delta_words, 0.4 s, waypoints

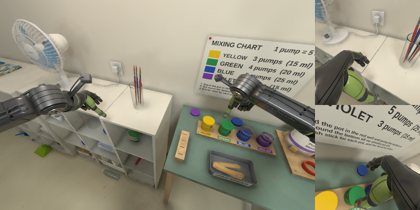R 357 435 424, -2 100 3, 82 0 58, 86, tips 15 -4 124, 24 97 126, 6 97 125, -10 40 66, -21 39 60. L -245 383 394, 40 89 23, 51 0 -86, 80, tips 15 1 124, 24 -94 125, 6 -94 125, -10 -40 66, -21 -39 60. Base. Head 0 43. Camera 577, 0 68 73, 100 0 0

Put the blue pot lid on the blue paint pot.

R right 62 down 31 near 7 tipnear 1 cw 11 close 1t500500500i500501500m500500500r500500500l500500500 L up 1 near 1 tipaway 0 open 1t500500500i500500500m500500500r500500500l501500499 B500500500 E498499
